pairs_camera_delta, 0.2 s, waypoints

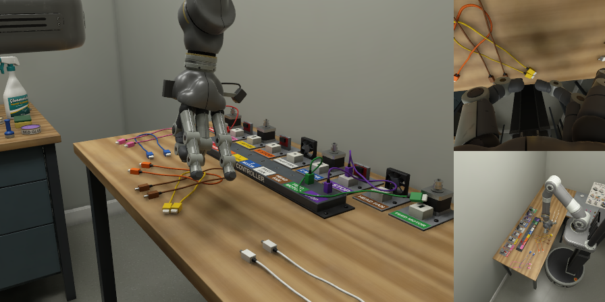R -74 21 848, -13 97 18, 40 22 -89, 19, tips 0 -22 158, 30 125 157, 0 20 160, -30 125 157. Base. Camera 378, -1 -95 -31

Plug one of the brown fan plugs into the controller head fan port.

position x=-50 y=+4 z=+22 rotation rx=-4.2 ry=-4.5 rz=+7.2 grip=-1 thumb thumb_x=+0 thumb_y=+0 thumb_z=+0 index index_x=+0 index_y=+0 index_z=+0 middle middle_x=+0 middle_y=+0 middle_z=+0 ring ring_x=+0 ring_y=+0 ring_z=+0 | base forward=+0 left=+0 turn_left=+0.0
